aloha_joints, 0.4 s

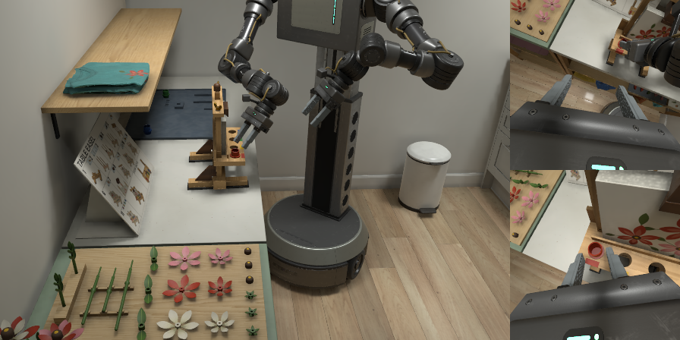R joints 46 0 -68 77 -17 -93 -82, 615 -2 948, 63 -25 -73, -35 -94 2, 40. L joints 58 51 -55 120 -68 -23 -80, 537 220 1074, 46 -43 -78, -67 -74 1, 82. Torso joints 870. Base. Camera 1839 905 1734, -71 -49 -51, -57 82 1
[1.006, 0.893, -0.953, 2.100, -1.195, -0.408, -1.395, 0.75, 0.806, -0.008, -1.180, 1.347, -0.290, -1.627, -1.429, 0.36, 0.870, 0.000, 0.000, 0.000]

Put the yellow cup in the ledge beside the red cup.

[1.007, 0.892, -0.954, 2.103, -1.197, -0.410, -1.391, 0.75, 0.710, 0.122, -1.150, 1.621, -0.290, -1.708, -1.393, 0.39, 0.870, 0.000, 0.000, 0.000]
